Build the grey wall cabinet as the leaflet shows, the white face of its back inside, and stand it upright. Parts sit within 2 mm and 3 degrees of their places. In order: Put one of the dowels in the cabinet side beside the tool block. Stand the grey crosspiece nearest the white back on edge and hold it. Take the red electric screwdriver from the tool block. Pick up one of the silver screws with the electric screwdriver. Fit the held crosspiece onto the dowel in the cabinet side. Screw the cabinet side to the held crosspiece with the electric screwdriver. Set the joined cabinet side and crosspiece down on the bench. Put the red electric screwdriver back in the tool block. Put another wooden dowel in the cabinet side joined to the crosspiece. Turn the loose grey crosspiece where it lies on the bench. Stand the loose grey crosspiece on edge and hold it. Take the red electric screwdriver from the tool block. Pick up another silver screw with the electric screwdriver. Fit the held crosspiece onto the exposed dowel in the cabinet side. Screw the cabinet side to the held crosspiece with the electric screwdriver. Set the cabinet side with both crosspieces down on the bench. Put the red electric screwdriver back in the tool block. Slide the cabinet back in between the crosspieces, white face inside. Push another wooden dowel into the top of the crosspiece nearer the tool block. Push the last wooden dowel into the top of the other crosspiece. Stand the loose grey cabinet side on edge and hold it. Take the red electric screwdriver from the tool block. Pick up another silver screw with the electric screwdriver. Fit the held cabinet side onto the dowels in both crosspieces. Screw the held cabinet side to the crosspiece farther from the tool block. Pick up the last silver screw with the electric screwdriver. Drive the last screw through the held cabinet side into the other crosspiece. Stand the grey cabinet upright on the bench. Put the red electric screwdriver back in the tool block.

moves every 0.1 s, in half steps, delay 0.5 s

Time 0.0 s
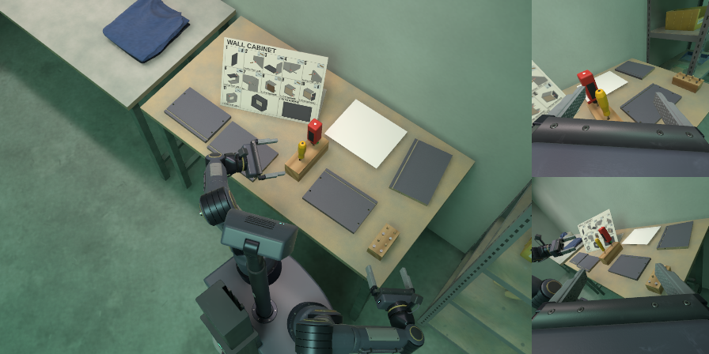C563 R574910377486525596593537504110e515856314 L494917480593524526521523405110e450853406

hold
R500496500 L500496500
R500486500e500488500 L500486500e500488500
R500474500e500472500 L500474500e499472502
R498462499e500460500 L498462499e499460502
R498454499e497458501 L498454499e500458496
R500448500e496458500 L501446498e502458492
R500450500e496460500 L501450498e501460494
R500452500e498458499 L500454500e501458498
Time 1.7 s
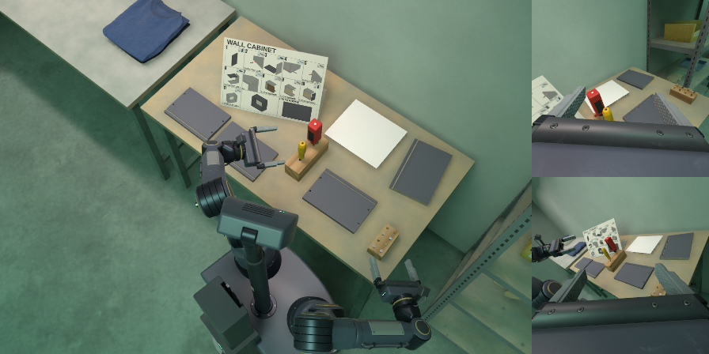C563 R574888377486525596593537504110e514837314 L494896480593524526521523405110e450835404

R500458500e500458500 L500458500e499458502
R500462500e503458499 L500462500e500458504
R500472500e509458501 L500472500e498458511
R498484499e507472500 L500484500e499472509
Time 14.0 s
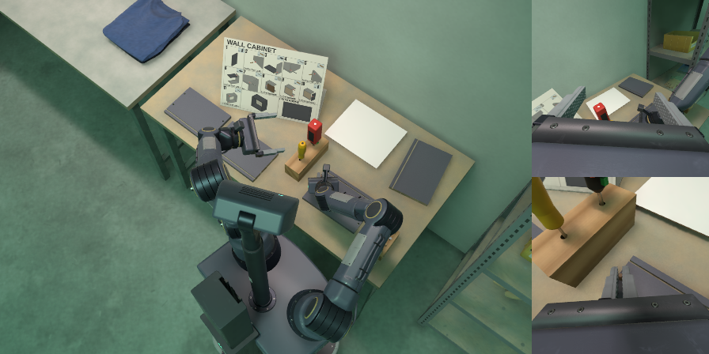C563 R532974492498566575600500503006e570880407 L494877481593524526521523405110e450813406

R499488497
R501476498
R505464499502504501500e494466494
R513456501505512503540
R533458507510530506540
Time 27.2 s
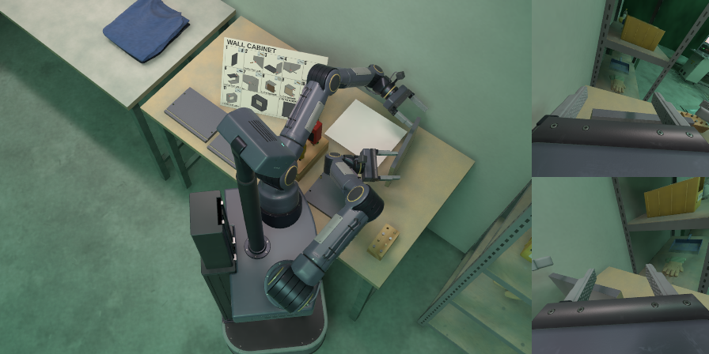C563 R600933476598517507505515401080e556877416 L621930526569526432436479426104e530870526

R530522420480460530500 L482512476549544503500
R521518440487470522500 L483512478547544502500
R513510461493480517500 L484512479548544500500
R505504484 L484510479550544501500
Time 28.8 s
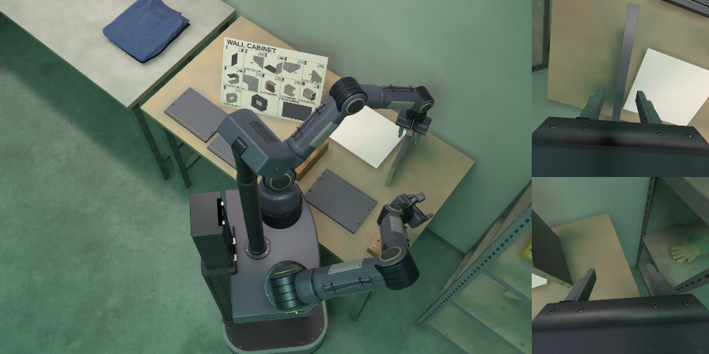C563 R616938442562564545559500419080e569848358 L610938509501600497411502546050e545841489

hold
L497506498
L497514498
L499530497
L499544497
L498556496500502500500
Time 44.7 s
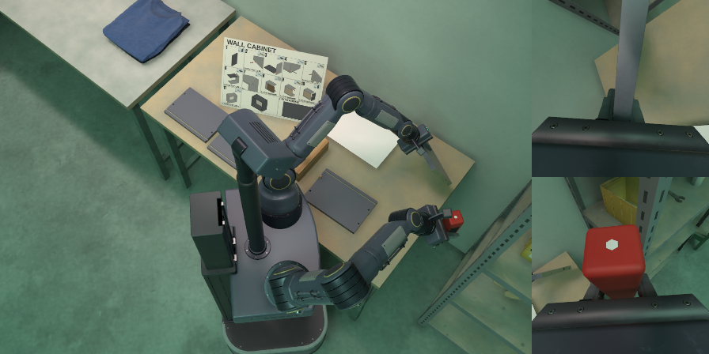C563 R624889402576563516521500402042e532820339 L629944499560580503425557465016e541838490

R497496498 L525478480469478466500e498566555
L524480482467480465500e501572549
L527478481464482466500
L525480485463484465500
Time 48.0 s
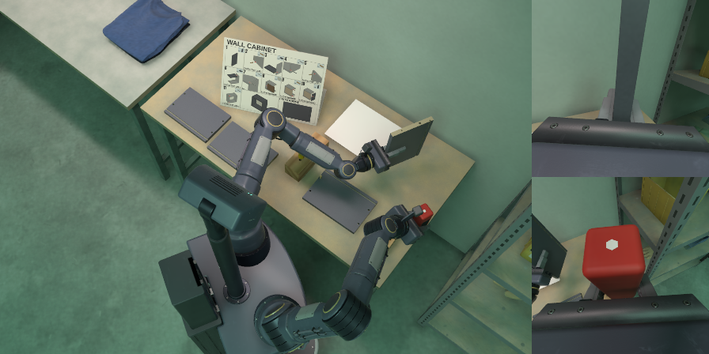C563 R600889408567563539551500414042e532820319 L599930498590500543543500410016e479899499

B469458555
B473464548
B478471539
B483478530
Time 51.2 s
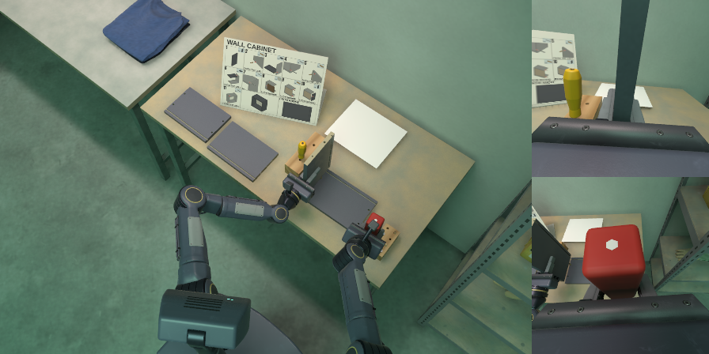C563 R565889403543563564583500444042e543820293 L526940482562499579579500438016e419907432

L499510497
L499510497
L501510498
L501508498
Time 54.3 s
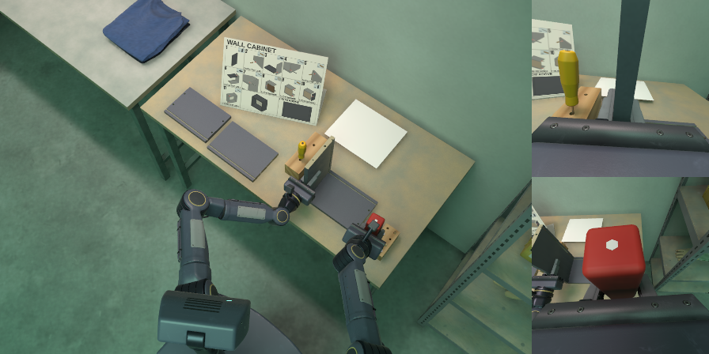C563 R565889403543563564583500444042e543820294 L527947483562500578578500438016e420912431

hold
hold
L498502499501502498500
hold
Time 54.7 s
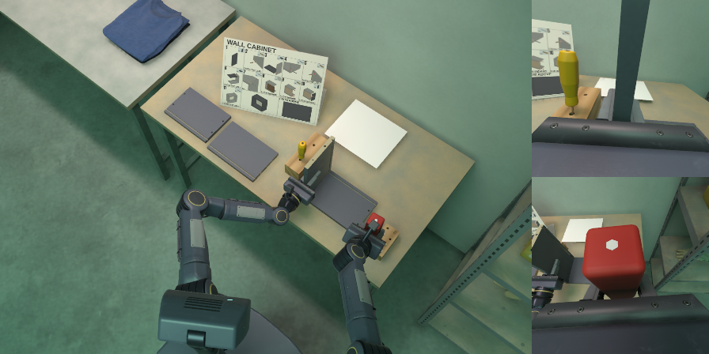C563 R565889403543563565583500444042e543820293 L526947482563500578578500437016e420912431

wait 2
L499488497
L498476496
L499462495
L499458486
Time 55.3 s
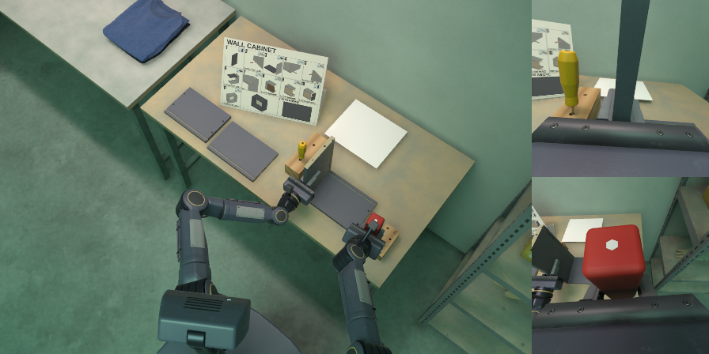C563 R565889403543563565583500444042e543820293 L526947483563500577577500437016e419912431

L494468466
L490476450502500497500e493488500
L490474446506500501500e495482501
L493464452511500504500
L498450471520498509500
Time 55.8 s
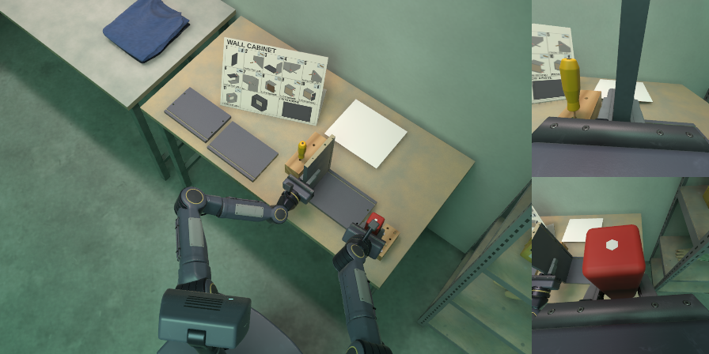C563 R565889403543563564583500444042e543820293 L526943482563501577577501437016e418909432

L502436485525498512500
L503432490527498513500
L504436489528500516500
L504440489528498516500
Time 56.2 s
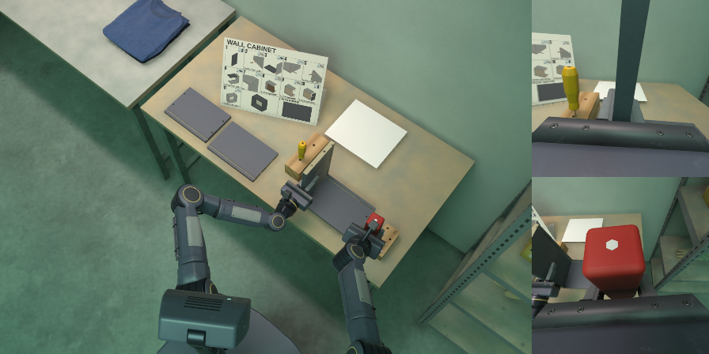C563 R565889403543563564583500444042e543820293 L524939472563500577577505437016e417905432

L505444487528498516500
L508448486528498516500
L507452483528496516500
L508456482528496516500
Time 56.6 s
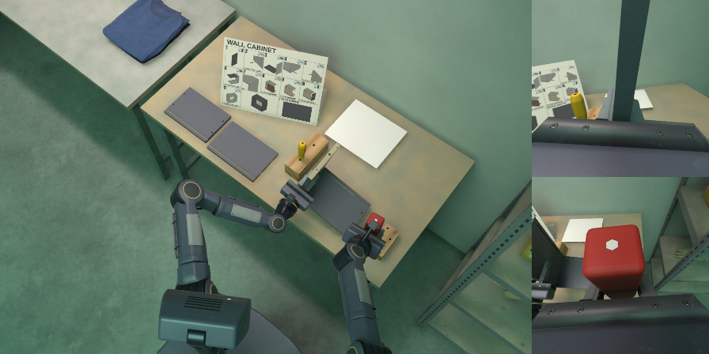C563 R565889403543563564583500444042e543820293 L524927469562494578576526441016e418896432

L509460480527496518500
L510466478528496519500
L513470478528494519500
L513476478528494519500
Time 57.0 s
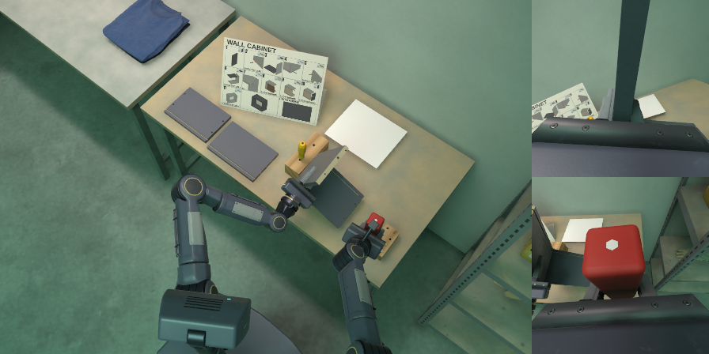C563 R565889403543563564583500444042e543820293 L525916467563488577571549450016e421886432

L514482476526494520500
L514488476526494520500
L517490475526494520500
L517496475527494521500
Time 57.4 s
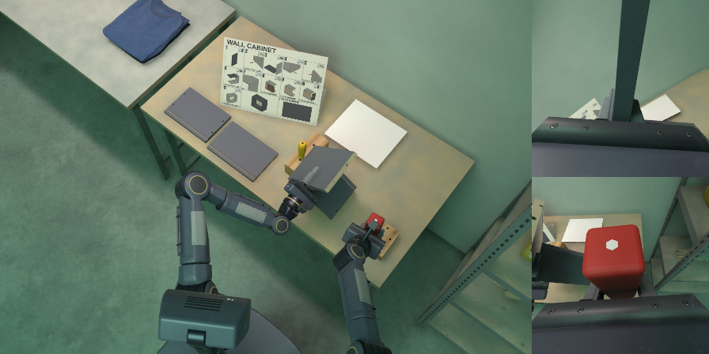C563 R565889403543563564583500444042e543820293 L527909463562482576564568464016e425879431

L520500474526494522500
L520506474526494522500
L522512474526492522500
L521516475524492523500
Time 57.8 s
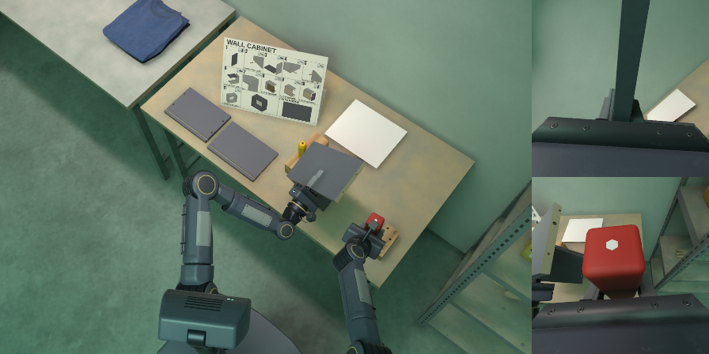C563 R565889403543563564583500444042e543820293 L531907458561478576553583481016e432875431

L523516476524492523500
L523518476525494524500
L523516476524494523500
L513508485514496515500
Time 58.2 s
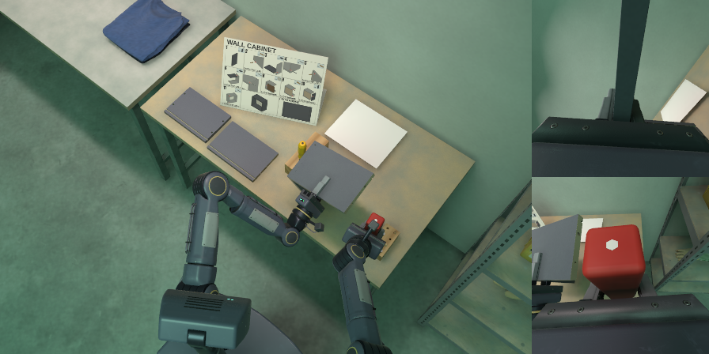C563 R565889403543563564583500444042e543820293 L535909453561475575538592499016e440874430

hold
L499494497504500500500
hold
hold
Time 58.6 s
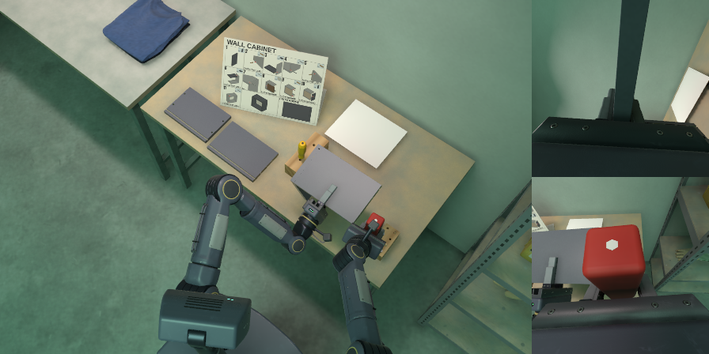C563 R565889403543563564583500444042e543820293 L540914448562474574520596517016e450876429

hold
L498494499
hold
R497498498
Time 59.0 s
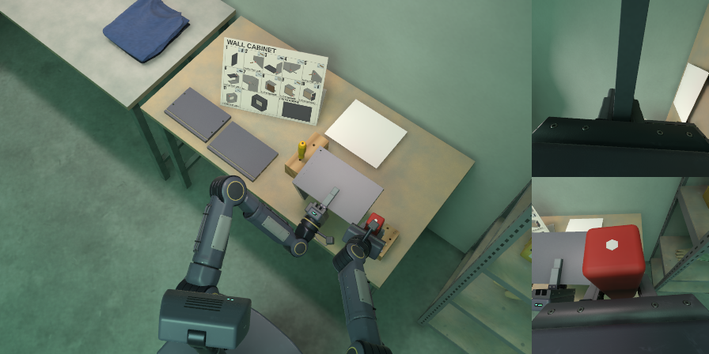C563 R565889403543563565583500444042e543820293 L541915447561475575516597519016e453876428

hold
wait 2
L510502490514496512500
L521508480523494525500
L527510477524492526500
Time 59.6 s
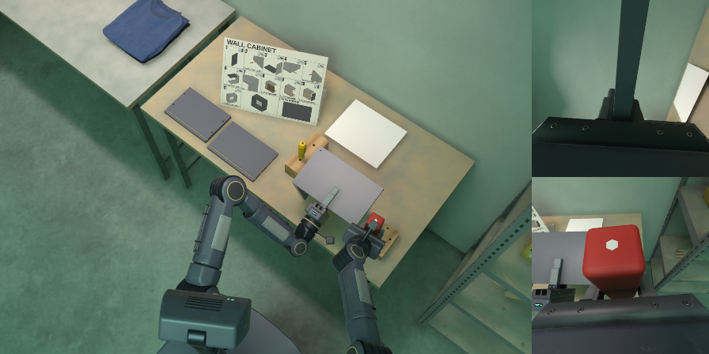C563 R565889403543563565583500444042e543820293 L541915447561475575517597519016e453876428

L525510480524492526500
L525512480523492527500
L524510482522494529500
L526512483522494529500
L525510485522492529500
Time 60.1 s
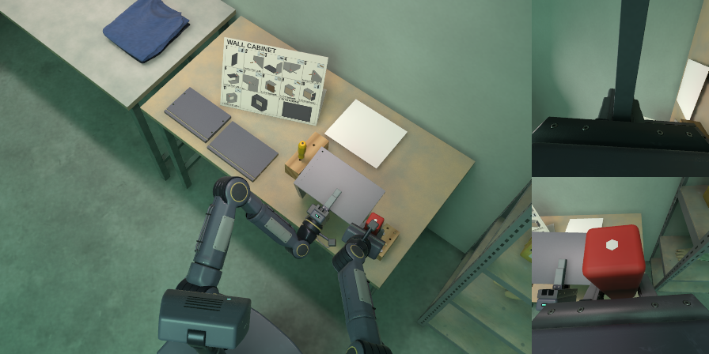C563 R565889403543563564583500444042e543820293 L543916446562475575507596526016e457876427

L524510486522492529500
L524512486522494529500
L523514488520494530500
L521514487520494530500
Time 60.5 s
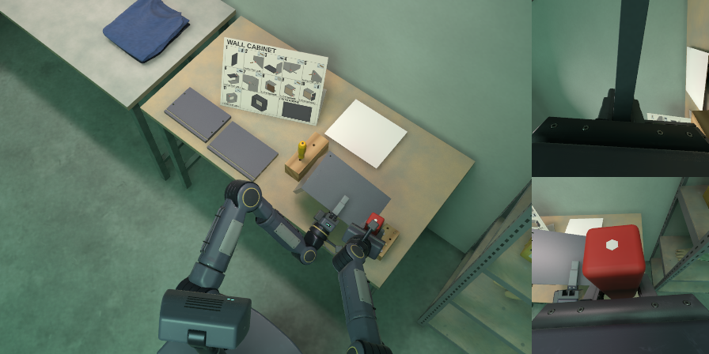C563 R565889403543563564583500444042e543820293 L549920442562476575487591540016e466877423

L520514489521494531500
L519516490521494531500
L518518492520496530500
L517520491519496532500
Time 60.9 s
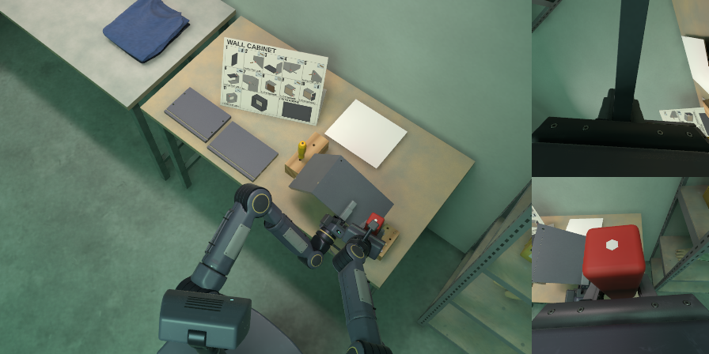C563 R565889403543563565583500444042e543820293 L555923439563479575466579551016e473876419

L516520493519496532500
R497494498 L513520494519496532500
R496486507500498500500 L510522494517496531500
R496474519500496500500 L509522496519496532500
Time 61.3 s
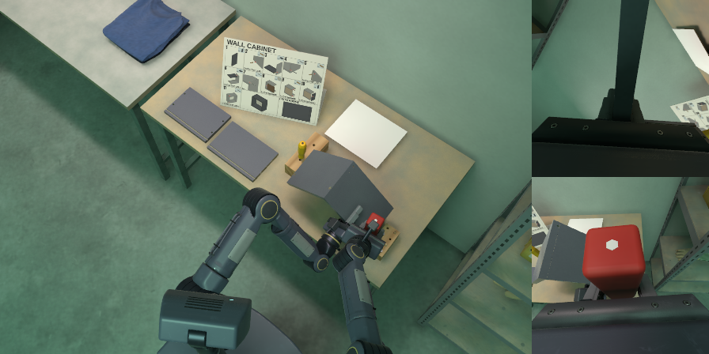C563 R565889403543563565583500444042e543820293 L560928437563484576448563558016e479876415

R497456537500492500500 L509522496520498530500
R496436555500488500500 L506524497519498532500
R493422568500484500500 L504526498516498528500
R494412575503482499500 L502526497515498525500
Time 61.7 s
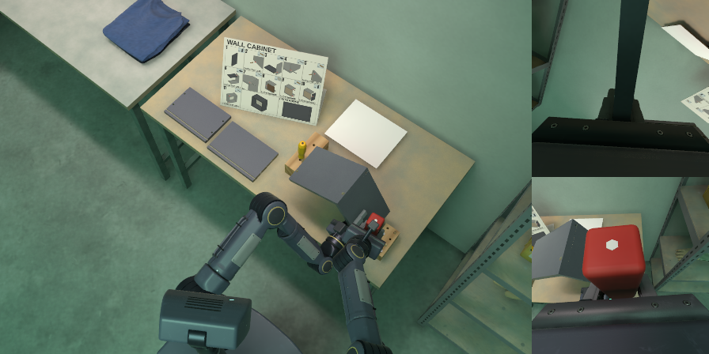C563 R565889403543563564583500444042e543820293 L564933436565490576434542562016e484876411

R494414575503482499500 L501526498511498520500
R493420572501484498500 L501524498510500515500
R493446556500488500500 L498524499
R496474539502490501500 L497522498505500503500
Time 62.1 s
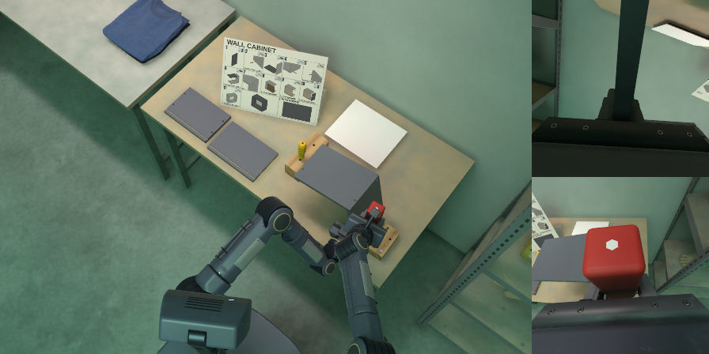C563 R565881411539564566586500449042e545822297 L566940435565496576426519564016e489876407

R498504520503494499500 L498514499
R497526505 L499506497
R497528498
R498516496 L497496498
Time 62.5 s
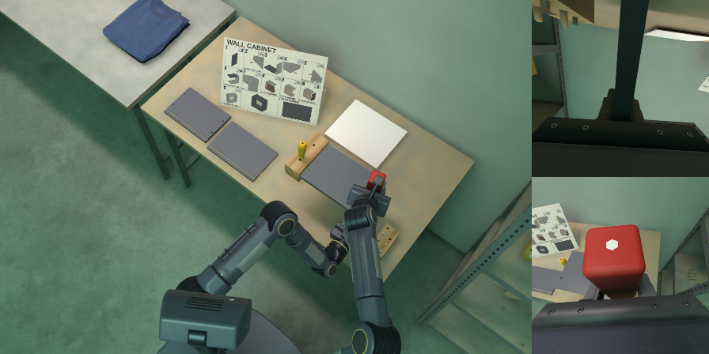C563 R564863427530564571592500461042e548826307 L567947435564501576424503564016e492879404

L498496499
R499498497
hold
hold
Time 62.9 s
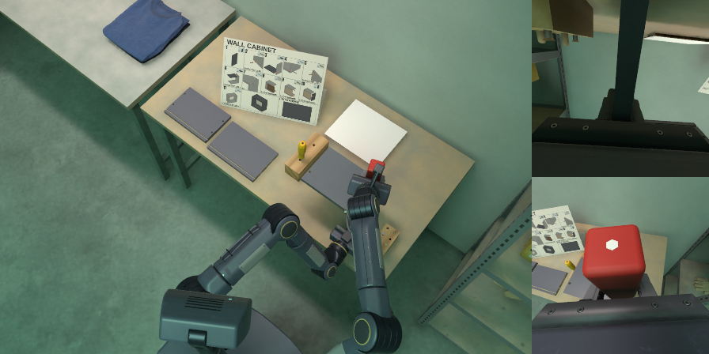C563 R563864433527563573594501465042e550829312 L567951435564501576424501564016e493882404

R497502498
R497508498
R498516499
R500522500
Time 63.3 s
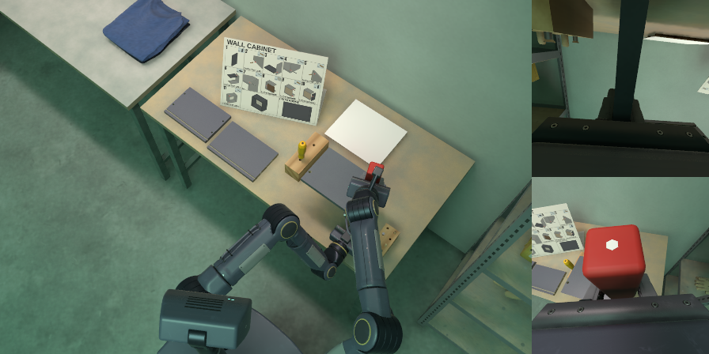C563 R563866433527563573594501465042e550829312 L567951435564501576424502564016e493882404

R498524499
R497522498498500499500
R497520498
R497518498
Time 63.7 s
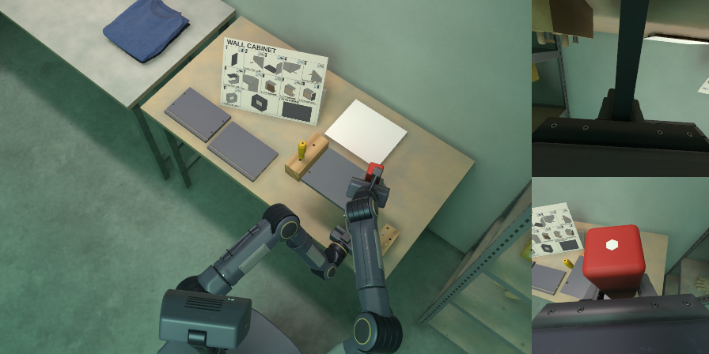C563 R563868434527563573594501465042e550829312 L567951435564501576424502564016e493882404

R498518496
R498516496
R497510498
R497506498
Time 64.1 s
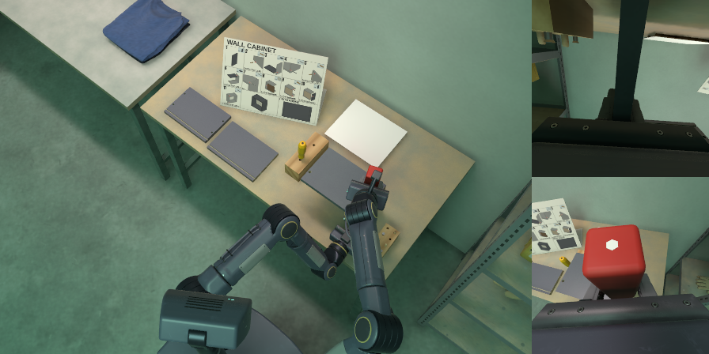C563 R564874434527564572594500465042e551830313 L567951435564501576424502564016e493882404

R497504498
hold
hold
R499508497
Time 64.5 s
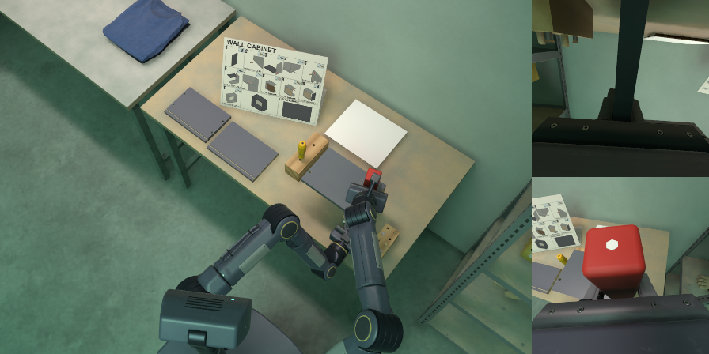C563 R564878434527564572594500465042e551830314 L567951435564501576424502564016e493882404

R499512497
R499514497
R501516498
R501518498
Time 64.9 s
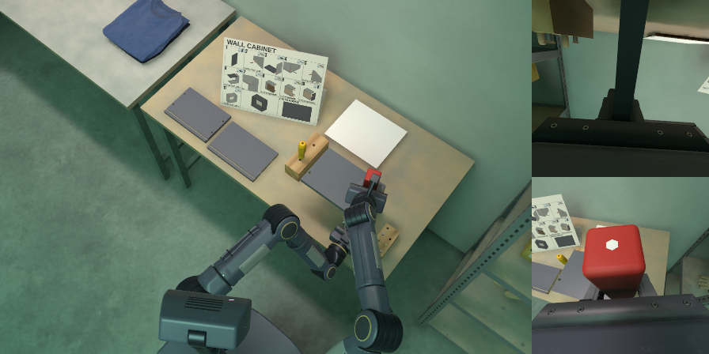C563 R563878434527563572594500465042e551830314 L567951435564500576424501564016e493883404

hold
R502520497
hold
R501520498
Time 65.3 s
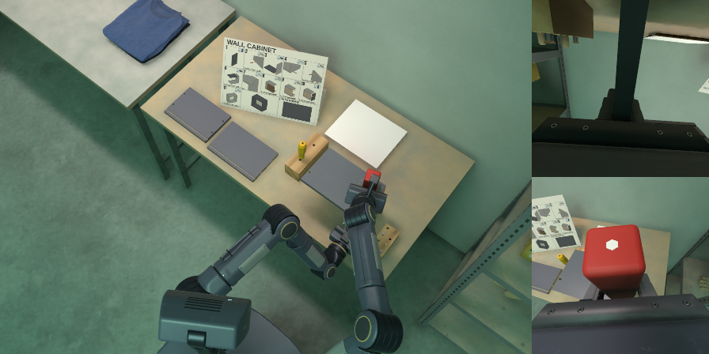C563 R563878434527563573594500466042e551830313 L567951435565500576424501565016e493883404

R501520498
R501520498
hold
R503520499
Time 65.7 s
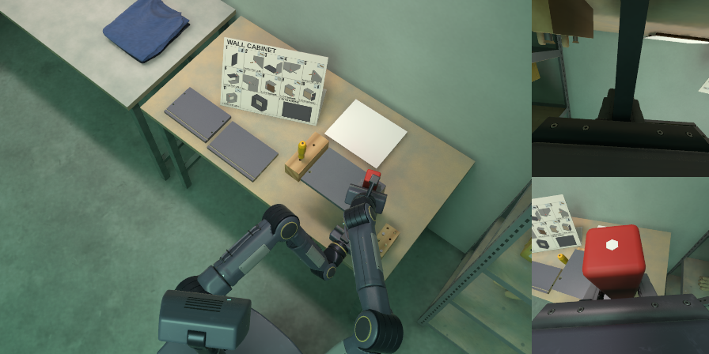C563 R563879434527563573594500466042e551830313 L567951435565500576424501565016e493883404

R503520499
hold
R501520498
hold
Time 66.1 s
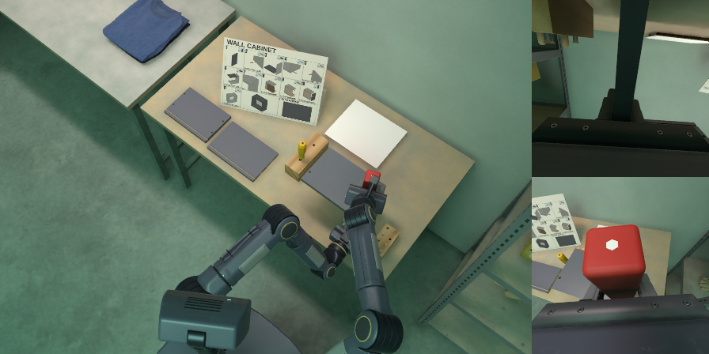C563 R563879434526563573594500466042e551830313 L567951435565499576424501565016e493883404

R502520497
hold
R504520498
hold
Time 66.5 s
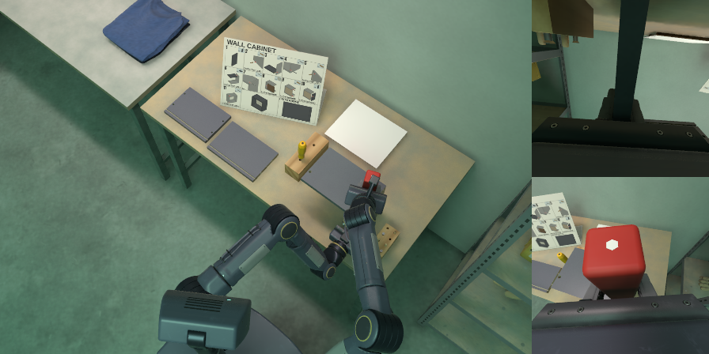C563 R563880434526563573594500466042e551831314 L567951435565499576424502565016e493883404

R503520499
hold
hold
R504518498
